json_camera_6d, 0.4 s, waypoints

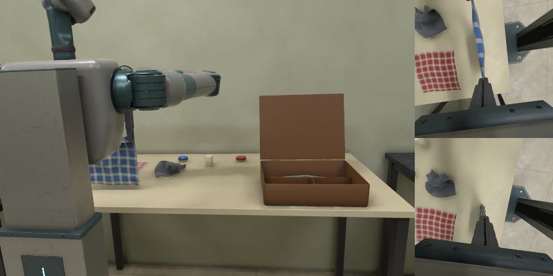R -326 -7 1340, 3 97 23, -13 23 -97, 2. L -545 -5 1369, 6 97 22, -13 23 -96, 2. Base. Camera 535, -4 -97 -23
{"right": {"position": [-0.326, -0.007, 1.340], "rotation": [0.992, 0.002, -0.129, -0.126, 0.229, -0.965], "gripper": 0.002}, "left": {"position": [-0.545, -0.005, 1.369], "rotation": [0.990, -0.029, -0.137, -0.127, 0.230, -0.965], "gripper": 0.002}, "base": [0.000, 0.000, 0.000]}

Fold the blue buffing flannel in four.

{"right": {"position": [-0.319, 0.020, 1.386], "rotation": [0.992, 0.001, -0.123, -0.120, 0.229, -0.966], "gripper": 0.003}, "left": {"position": [-0.538, 0.022, 1.417], "rotation": [0.990, -0.029, -0.136, -0.126, 0.230, -0.965], "gripper": 0.003}, "base": [0.000, 0.000, 0.000]}
